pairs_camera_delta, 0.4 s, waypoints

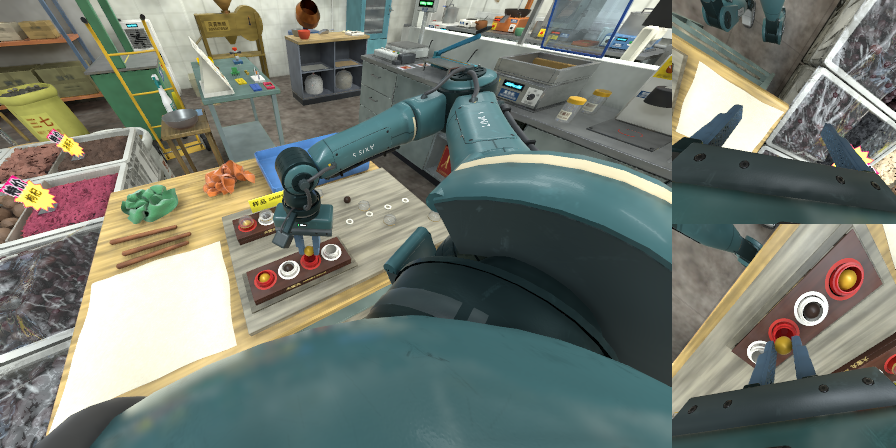R -62 57 516, 1 68 73, -100 -4 5, 23. L -392 217 159, 0 68 73, -68 54 -50, 110. Base. Head -47 47. Camera 509, 0 -68 -73

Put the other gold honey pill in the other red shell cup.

R: position x=+0 y=+4 z=+3 rotation rx=+0.1 ry=-0.3 rz=-0.1 grip=-1 | L: position x=+0 y=+0 z=+0 | base forward=+0 left=+0 turn_left=+0.0
